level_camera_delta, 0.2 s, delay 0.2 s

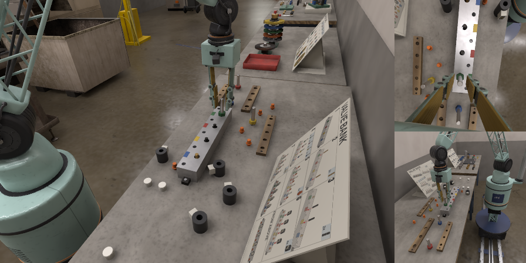R 65 473 839, 0 100 0, -90 0 43, 40. Base. Camera 582, -4 59 81, 100 7 0

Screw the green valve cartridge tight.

R500511500500422500500 B500500500
